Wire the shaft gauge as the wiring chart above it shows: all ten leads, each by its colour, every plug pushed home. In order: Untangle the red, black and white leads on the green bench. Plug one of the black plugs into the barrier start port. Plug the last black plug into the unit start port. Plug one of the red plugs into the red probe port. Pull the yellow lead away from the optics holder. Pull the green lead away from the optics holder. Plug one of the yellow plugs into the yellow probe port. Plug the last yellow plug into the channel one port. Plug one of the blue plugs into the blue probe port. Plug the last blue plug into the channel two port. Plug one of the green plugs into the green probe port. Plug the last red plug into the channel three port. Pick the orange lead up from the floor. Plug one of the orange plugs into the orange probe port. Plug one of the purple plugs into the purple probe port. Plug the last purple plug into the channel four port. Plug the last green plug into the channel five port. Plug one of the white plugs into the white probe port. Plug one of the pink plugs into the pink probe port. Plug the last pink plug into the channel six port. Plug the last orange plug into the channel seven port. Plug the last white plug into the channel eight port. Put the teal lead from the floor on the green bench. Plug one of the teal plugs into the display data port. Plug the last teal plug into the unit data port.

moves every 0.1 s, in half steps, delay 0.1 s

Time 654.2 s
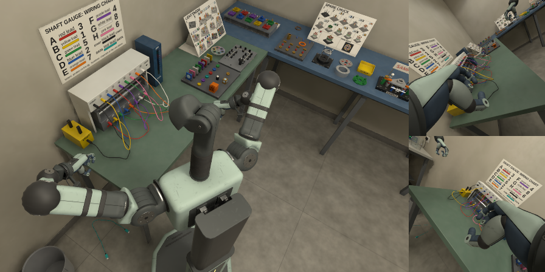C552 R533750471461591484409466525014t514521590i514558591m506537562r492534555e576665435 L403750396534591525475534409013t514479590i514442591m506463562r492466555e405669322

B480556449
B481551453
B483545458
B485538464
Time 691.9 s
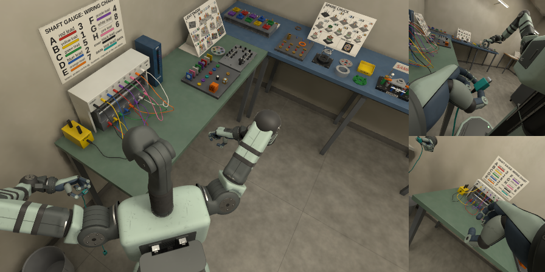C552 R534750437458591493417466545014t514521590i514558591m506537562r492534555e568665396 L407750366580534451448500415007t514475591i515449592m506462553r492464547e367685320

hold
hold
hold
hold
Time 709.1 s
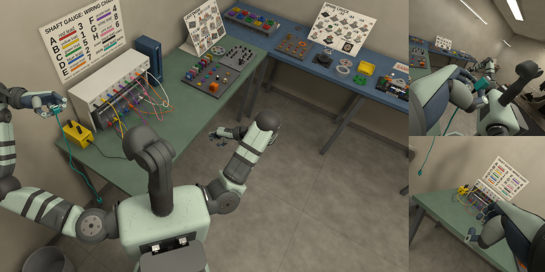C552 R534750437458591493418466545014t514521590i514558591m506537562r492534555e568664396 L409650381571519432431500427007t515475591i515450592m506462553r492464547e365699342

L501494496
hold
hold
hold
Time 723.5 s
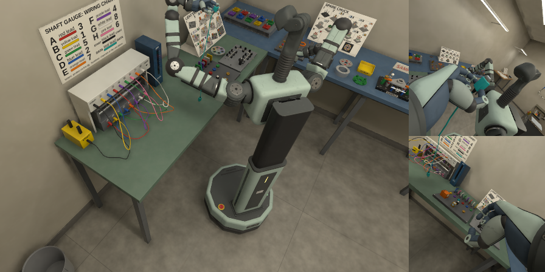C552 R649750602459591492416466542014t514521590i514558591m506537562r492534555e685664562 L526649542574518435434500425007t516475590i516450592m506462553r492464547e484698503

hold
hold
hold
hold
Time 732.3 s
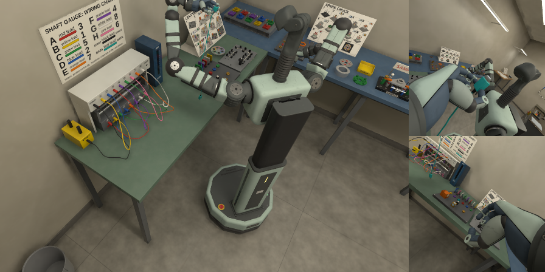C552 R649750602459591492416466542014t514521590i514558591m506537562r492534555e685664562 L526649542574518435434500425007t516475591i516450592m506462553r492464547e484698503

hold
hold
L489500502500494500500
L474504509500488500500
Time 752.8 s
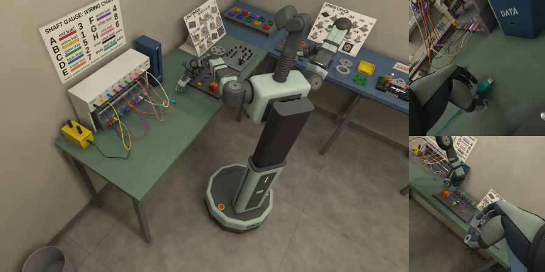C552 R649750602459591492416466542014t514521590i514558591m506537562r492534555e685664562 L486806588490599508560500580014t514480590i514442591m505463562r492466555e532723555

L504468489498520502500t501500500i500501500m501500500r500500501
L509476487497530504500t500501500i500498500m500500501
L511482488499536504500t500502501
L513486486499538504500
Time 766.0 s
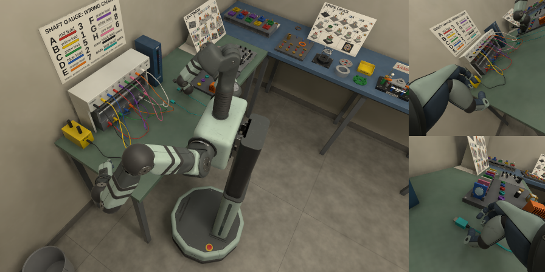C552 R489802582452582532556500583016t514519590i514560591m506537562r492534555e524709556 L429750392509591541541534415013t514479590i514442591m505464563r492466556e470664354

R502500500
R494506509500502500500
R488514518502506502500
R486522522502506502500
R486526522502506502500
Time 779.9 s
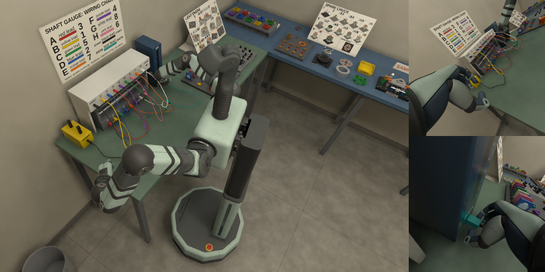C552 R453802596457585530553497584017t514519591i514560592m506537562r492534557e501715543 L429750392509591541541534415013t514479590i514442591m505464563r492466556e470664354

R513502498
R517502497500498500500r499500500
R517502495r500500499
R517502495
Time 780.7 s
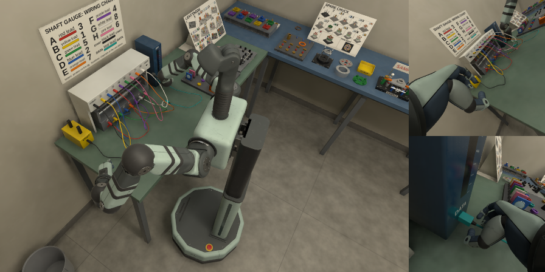C552 R457803595456585530553497585017t514519591i514560592m506537562r491533556e504714545 L429750392509591541541534415013t514479590i514442591m505464563r492466556e470664354

hold
Rt500502500i500498500
Rt500505500i501495500
Ri501495500
Ri500495500
Rt500502500i500495500
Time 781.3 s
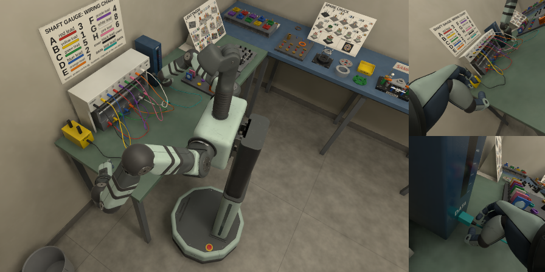C552 R457803595456585530553497585010t514523591i515555592m506537562r491533556e504714545 L429750392509591541541534415013t514479590i514442591m505464563r492466556e470664354

Ri500495500
Rt500502500i501495500
Rt500503500i500495500
Rt500504500i500495500
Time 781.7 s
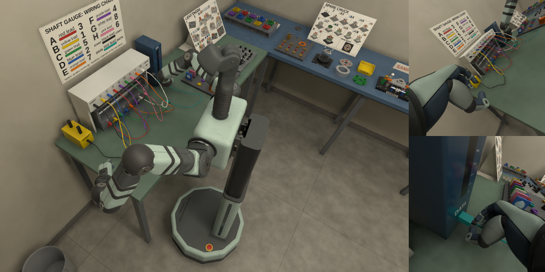C552 R457803595456585530553497585005t514525591i515549592m506537562r491533556e504714545 L429750392509591541541534415013t514479590i514442591m505464563r492466556e470664354

Ri501495500
Rt500504499i501495499
Rt500499500i501495499
Rt500501499i500499499
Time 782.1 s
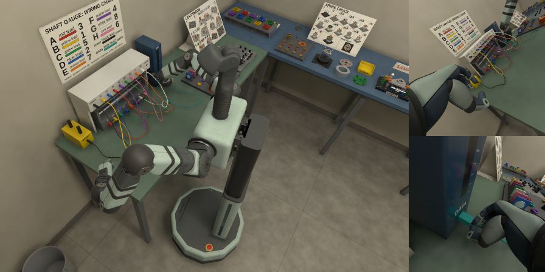C552 R457803595456585530553497585000t514528591i516544592m506537562r491533556e504714545 L429750392509591541541534415013t514479590i514442591m505464563r492466556e470664354

Rt501504498i501496498m500500499r500501499
Rt501508497i501494496m500500497r500500497
hold
Rm500500497r500500498
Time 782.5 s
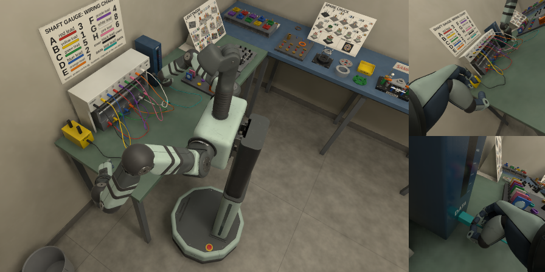C552 R457803595456585530553497585000t514529590i516543592m506537561r491534555e504714545 L429750392509591541541534415013t514479590i514442591m505464563r492466556e470664354

R500496500m500500497r500500498
R498494500r500500498
R494494501m500500497r500500498
R490494500
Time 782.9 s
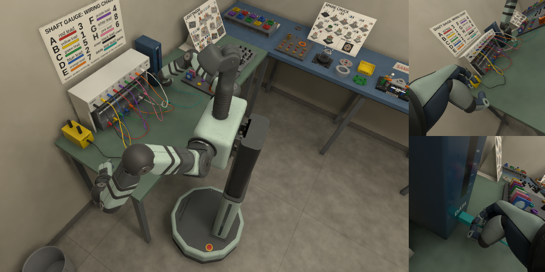C552 R457803595457585530553497585000t514529590i516543591m506537557r491534552e504714545 L429750392509591541541534415013t514479590i514442591m505464563r492466556e470664354

R486496499m500500497r500501498
R482496499
R482496500
Rm500501498r500501498
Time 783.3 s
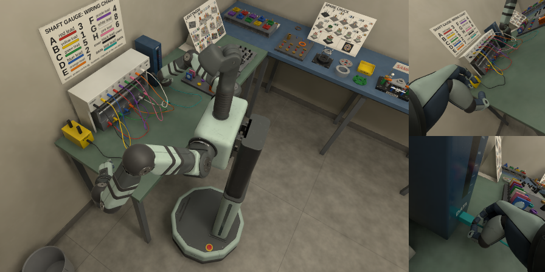C552 R456803595457585530553497585000t514530590i516543591m506537554r491534550e503714544 L429750392509591541541534415013t514479590i514442591m505464563r492466556e470664354

R487496502
R491496502
R494496501
R496496501
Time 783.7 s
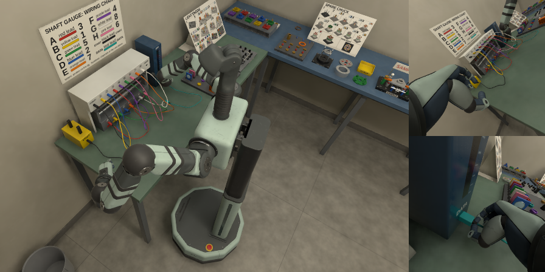C552 R456803595457585530553497585000t514530590i516544591m506538553r491535548e503714544 L429750392509591541541534415013t514479590i514442591m505464563r492466556e470665354

hold
hold
Rr500501499
Rt501502499i500499499m500499502r500500501
Rt501495500i499509500m500498506r500499504
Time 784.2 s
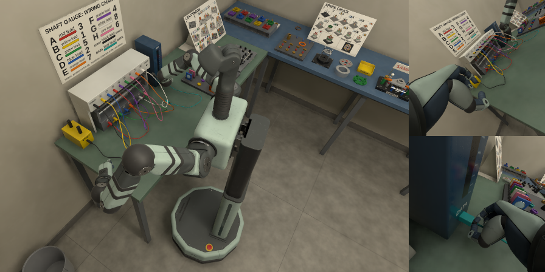C552 R456803595457585530553497585000t514530590i516544591m506538552r491536548e503714545 L429750392509591541541534415013t514479590i514442591m505464563r492466556e470664354

Rt500490501i498515500m499499505r501497506
Rt500489502i498515501m499500504r501498506
Rt500490502i498512501m500500505r500499506
Rt500497500i499504500
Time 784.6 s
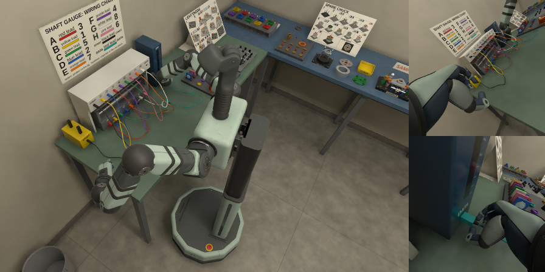C552 R455802595456585530553497585015t514520591i514558592m505536558r492533554e503714544 L429750392509591541541534415013t514479590i514442591m505464563r492466556e470664354

R504498499m500500503r500501503
Rt500501499i500498500
Rm500501501r500501501
Ri500499500
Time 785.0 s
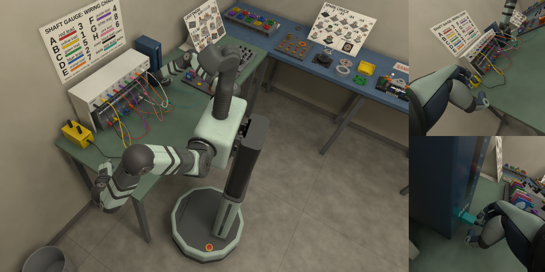C552 R455802595456585530553497585017t514519591i514560592m505536562r492534557e503714545 L429750392509591541541534415013t514479590i514442591m505464563r492466556e470664354

Rr500500499
hold
Rt500501500i500498500r500500499
R507492497t501505500i501495500r500500499
R513484494
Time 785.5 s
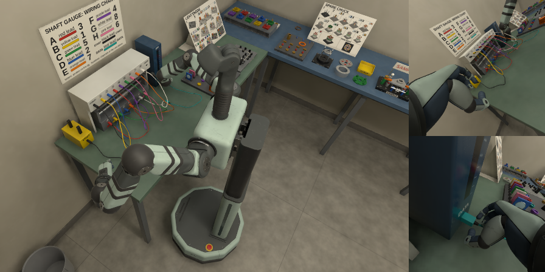C552 R456802595456585530553497585014t514520591i514558592m505537562r492534556e503713545 L429750392509591541541534415013t514479590i514442591m505464563r492466556e470664354

R526478491i501495500
R539476487t500502500i500497500
R552480486500496500500t500502500
R558484483498494500500t500501500e555478529
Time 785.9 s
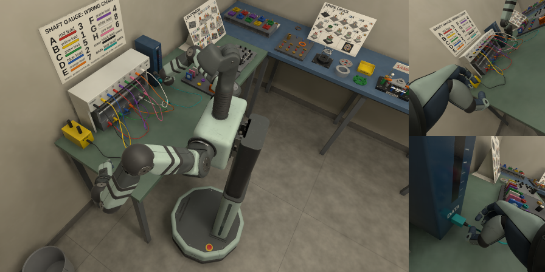C552 R463798593456585529552497585008t515525591i515553592m505537563r492534556e509708548 L429750392509591541541534415013t514479590i514442591m505464563r492466556e470664354

R552490482498486498500t500500499i500497499m500500499r500500499e560482528
R538494481496476497500t500499500i500499500m500499500r500499500e555480523
R527498479497466495500t500500499
R518498479497462493500t500501500i500501500
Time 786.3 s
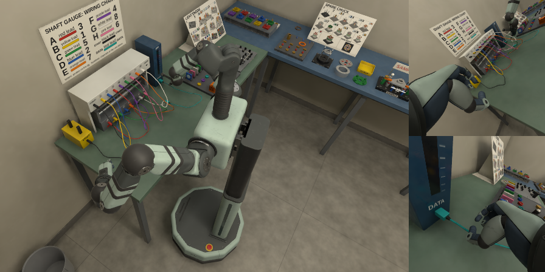C552 R471797589454586521538498593007t514525590i515552591m506536562r492533556e522703554 L429750392509591541541534415013t514479590i514442591m505464563r492466556e470664354

R516498479497460493500i500501500
R516498481495460493500r500501500
R516498481497460493500
R516498481497460493500
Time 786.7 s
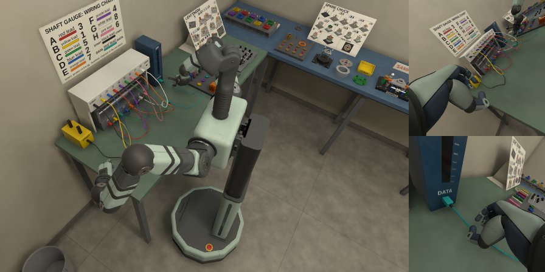C552 R474797584455589506510498600006t515526590i515553591m506536563r492534556e534700557 L429750392509591541541534415013t514479590i514442591m505464563r492466556e470664354

R514498478497460493500
R514498478499458494500
R514498478500458492500e547494501
R514498478500460492500
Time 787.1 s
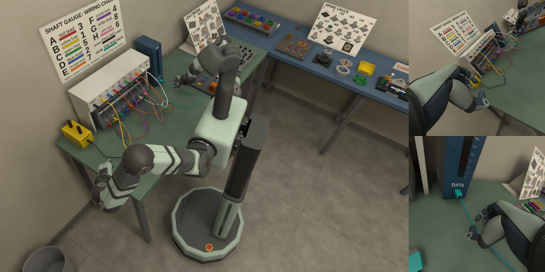C552 R477797580460591493481499598006t515526590i515553591m506536563r492534556e545698558 L429750392509591541541534415013t514479590i514442591m505464563r492466556e470664354

R510500478501460494500
R507502475501460494500
R500504469501460494500
R494506466501458494500
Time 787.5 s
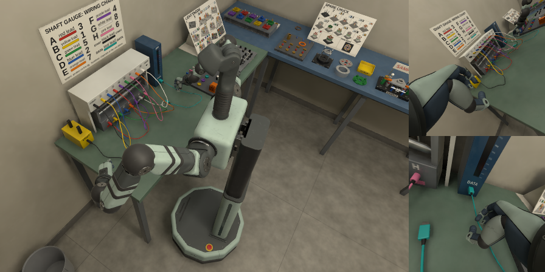C552 R478797574468593483454500589006t515526590i515553591m506536563r492534556e548696557 L429750392509591541541534415013t514479590i514442591m505464563r492466556e470664354

R493508464503458496500
R491508464503460496500
R491508464503460496500
R489508463503460496500
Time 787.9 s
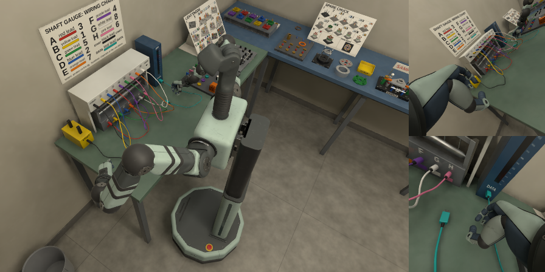C552 R477799567477594477430500571006t515526590i515553591m506536563r492534556e545697557 L429750392509591541541534415013t514479590i514442591m505464563r492466556e470664354

R487510461502466498500
R483512460502472498500
R481514460502482498500
R479514461502488498500e473514501
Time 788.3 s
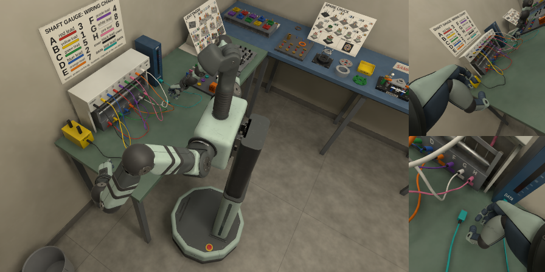C552 R474802560483595475417500556006t515526590i515553591m506536563r492534556e542698557 L429750392509591541541534415013t514479590i514442591m505464563r492466556e470664354

R480512466
R485510473500496500500
R493504484
hold
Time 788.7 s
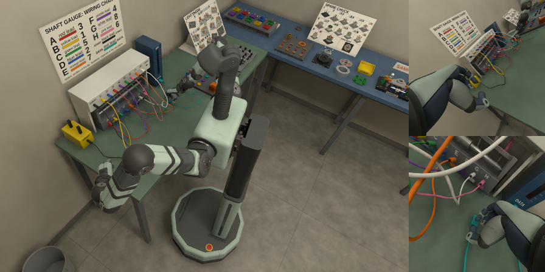C552 R470805553485596475415500552006t515526590i515553591m506536563r492534556e536700557 L429750392509591541541534415013t514479590i514442591m505464563r492466556e470664354

hold
hold
R490502498498492502500t500501500i500499500
R476508495495484503500t500504500i500496500
R470514496495480503500
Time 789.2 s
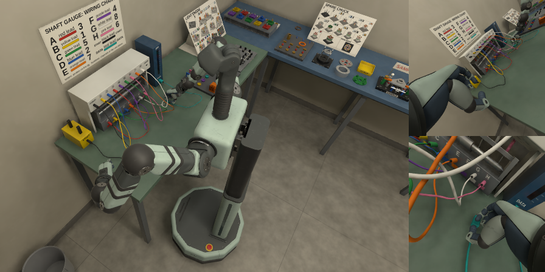C552 R468805553485595473413500549005t515526590i515552591m506536563r492534556e535701557 L429750392509591541541534415013t514479590i514442591m505464563r492466556e470664354

R470516496495480503500t500502500i500499500m500501500
R482520497496486501500t500501499i500498499m500501499r500500499
R494522497498494502500t500499500i500499500m500501500r500499500
R502518498i500500501
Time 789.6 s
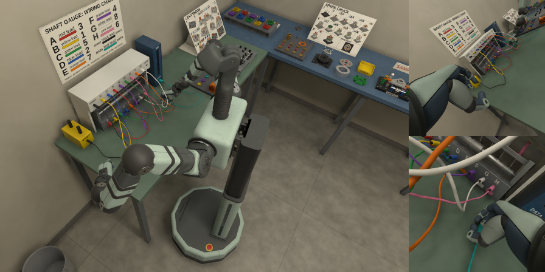C552 R463808552487594469408500539001t515529590i515550591m506537562r492534556e530705557 L429750392509591541541534415013t514479590i514442591m505464563r492466556e470664354

R502514500t500501500i500498500r500500499
Rt501505498i501495497m500500497r500501498
R506514499t501506498i501494497r500500498
Rt500500501i500502501m500500501r500500502
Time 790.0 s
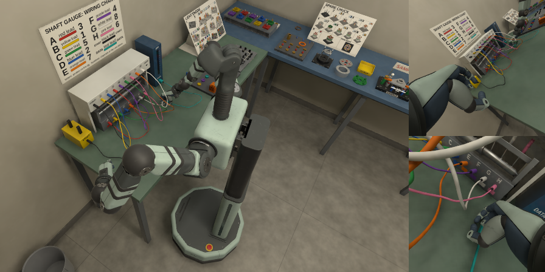C552 R463810552486594469408499538000t515530590i516547591m506537561r492534553e529707557 L429750392509591541541534415013t514479590i514442591m505464563r492466556e470664354

Rr500500502
R511510498r500501504
R510508500498500498500m499500502r500500503
R511504504501498496500m499500502r500500504
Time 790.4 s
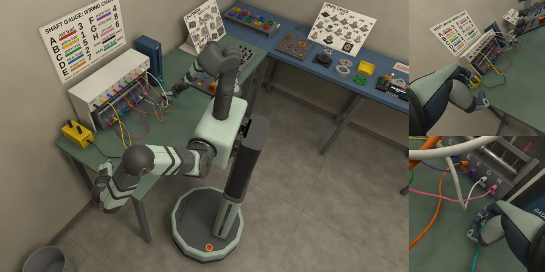C552 R463810552486594470408498538000t515530590i516549592m506537561r492534553e528707557 L429750392509591541541534415013t514479590i514442591m505464563r492466556e470665354

R516502513501494496500r500500504
R520502520501490496500m500500502
R524502525502486498500r500500501
R525502527502482498500r500500499
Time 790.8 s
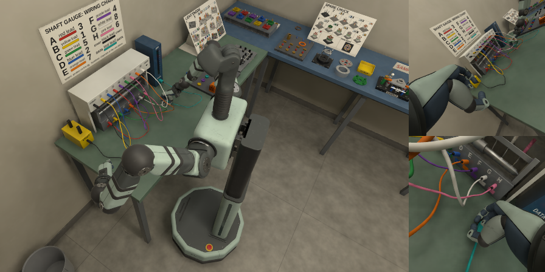C552 R465810555490595471406500533000t515530591i516549592m505537563r492534557e530706557 L429750392509591541541534415013t514479590i514442591m505464563r492466556e470665354

R527502528502480498500m500500501r500500498
R527502528502480498500i500499500
R527502528500478498500
R528502526500476500500
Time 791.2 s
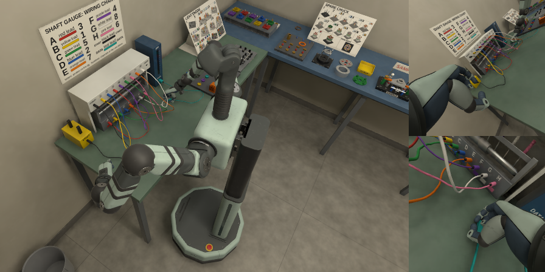C552 R469810560493596471402500521000t515530591i516549592m505537563r492534556e531706557 L429750392509591541541534415013t514479590i514442591m505464563r492466556e470664354

R530502526500476500500m500499500
R530502524500476498500i499500499
R526502521500478498500
R521502516498482500500
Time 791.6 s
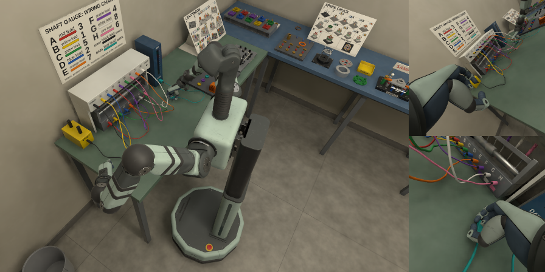C552 R474810565499596471400500502000t515530591i515548592m505536563r492534556e532709558 L429750392509591541541534415013t514479590i514442591m505464563r492466556e470664354

R515500509m500501500
hold
hold
hold
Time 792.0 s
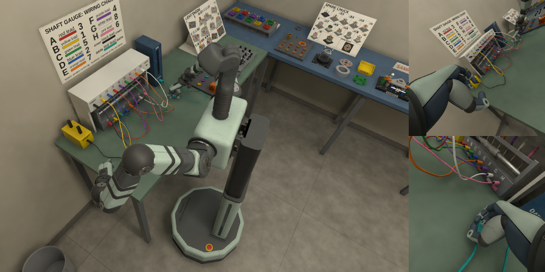C552 R476810567501596471400500496000t515530591i515549591m505537562r492534556e532710558 L429750392509591541541534415013t514479590i514442591m505464563r492466556e470664354

R502494498t500496500i499504500
R502486498t499493500i498508500
R499476496500502500500t499490500i498511500
R499472494500508500500
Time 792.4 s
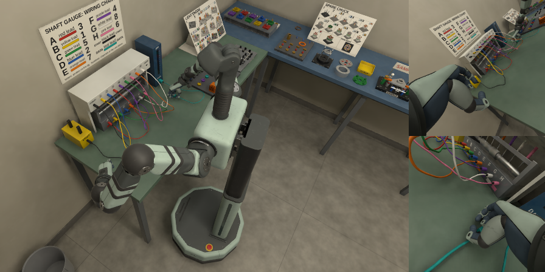C552 R476808567501596470400500497010t514524590i514556592m505537563r492534556e533707558 L429750393509591541541534415013t514479590i514442591m505464563r492466556e470664354

R503478494498518500500i500504500
R505486497496526501500t500498500
R508492500496532501500
R510494502496536501500
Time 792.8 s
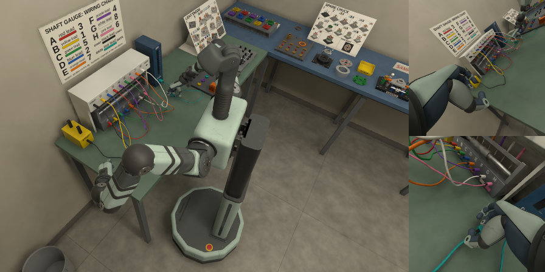C552 R476805566497595469401500510016t514519590i514560592m505537563r492534556e536704558 L429750392509591541541534415013t514479590i514442591m505464563r492466556e470664354

R510496502494538501500e536496503
R510496500494540501500e534498503
R508496500495540503500
R508496500495538503500
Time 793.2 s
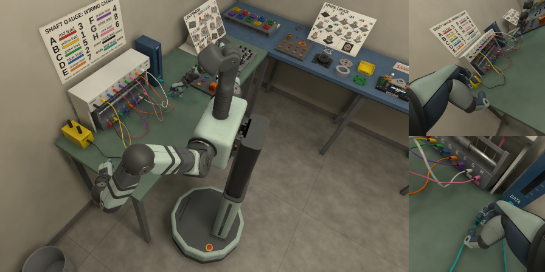C552 R478804567487593467407500537017t514519590i514560592m505537563r492534556e543703559 L429750393509591541541534415013t514479590i514442591m505464563r492466556e470664354

R510498500495538503500
R510496500495538503500
R510496500497538504500
R508496500497538504500
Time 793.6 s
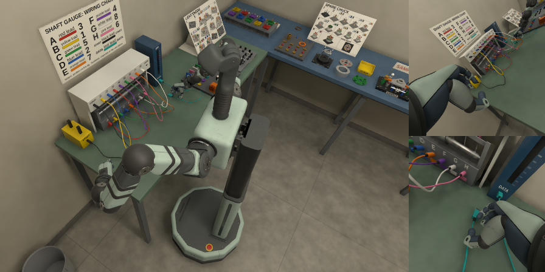C552 R479804567474592469423500564017t514519590i514560592m505537563r492534556e549702559 L429750392509591541541534415013t514479590i514442591m505464563r492466556e470665354

R509496498497540504500
R511496498497540504500
R510496500497538506500
R510498500497538506500
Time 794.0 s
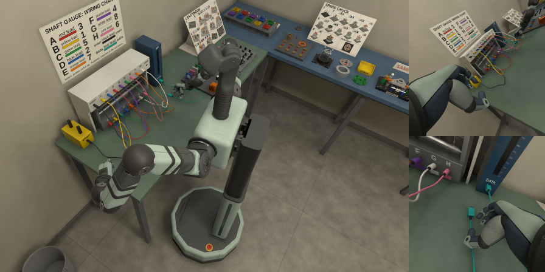C552 R480803567464590476444500583017t514519590i514560592m505537563r492534556e551702559 L429750392509591541541534415013t514479590i514442591m505464563r492466556e470665354

R509498498497538506500e512512502
R509496498499538506500e510514502
R509496498499538506500e510518502
R511496498499538504500e508520502
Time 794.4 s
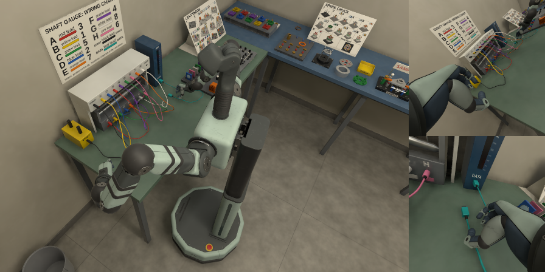C552 R481803568455588485469500595017t514519590i514560592m505537563r492534556e554705559 L429750392509591541541534415013t514479590i514442591m505464563r492466556e470664354

R509496498499538504500
R509498498499538506500
R509498498501540506500
R509496498501538506500
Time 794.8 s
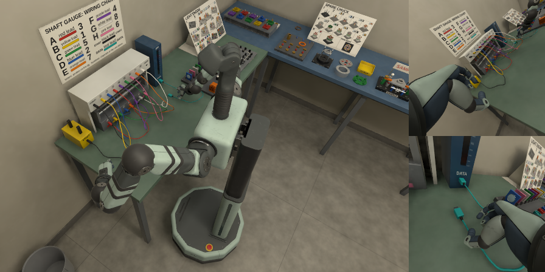C552 R483802568449586498496500600017t514519590i514560592m505537563r492534556e553709560 L429750392509591541541534415013t514479590i514442591m505464563r492466556e470664354

R505496497501530504500
R504496499501522504500
hold
hold
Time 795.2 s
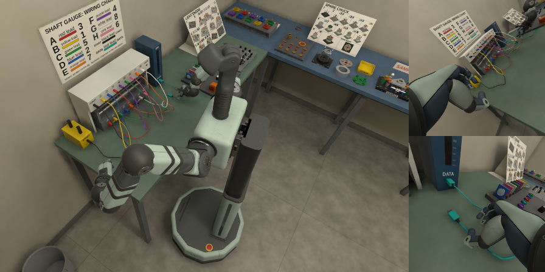C552 R483802568447585507513500599017t514519590i514560592m505537563r492534556e547711560 L429750392509591541541534415013t514479590i514442591m505464563r492466556e470664354

hold
hold
R497502506498512500500
R489504512500522500500
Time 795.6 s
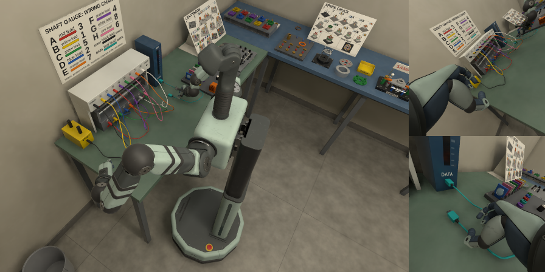C552 R483802569447585508516500599017t514519590i514560592m505537563r492534556e545711560 L429750392509591541541534415013t514479590i514442591m505464563r492466556e470664354

R480506519500530500500
R477506522500536500500
R476506520500536500500
R477508516502532500500
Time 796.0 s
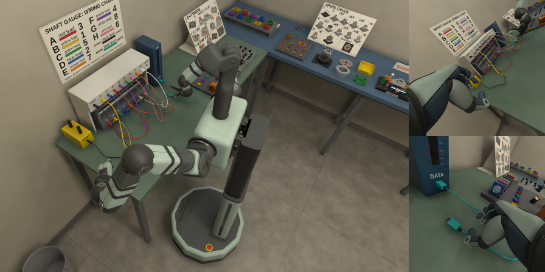C552 R479804573451585520538500593017t514519590i514560592m505537563r492534556e527713557 L429750392509591541541534415013t514479590i514442591m505464563r492466556e470664354

R475512505502520500500
R473518495500510500500
R475522491
R479524492
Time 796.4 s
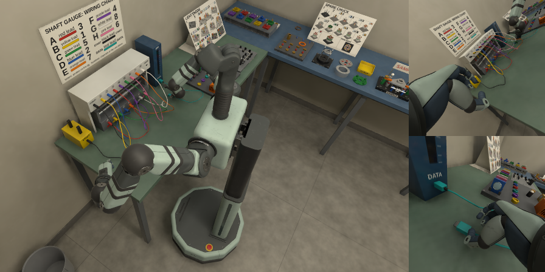C552 R473807573453585525547500588017t514519590i514560592m505537563r492534556e516717553 L429750392509591541541534415013t514479590i514442591m505464563r492466556e470664354

R489522496
R494518497
R500510500
hold
